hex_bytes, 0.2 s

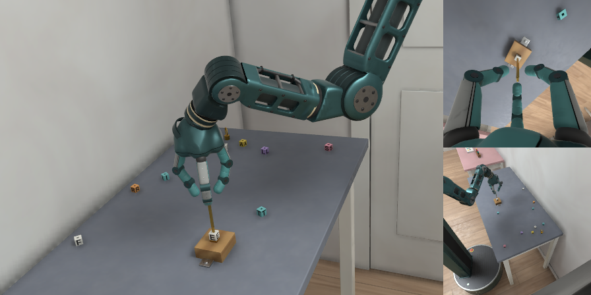R -92 501 852, 0 100 0, 90 0 -43, 34, tips 0 -25 152, 22 12 152, -22 12 152. Camera 644, -5 43 90, 99 12 0

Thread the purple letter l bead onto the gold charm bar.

8AE7EF65D7F880B8B9C65800800800800800800800800800
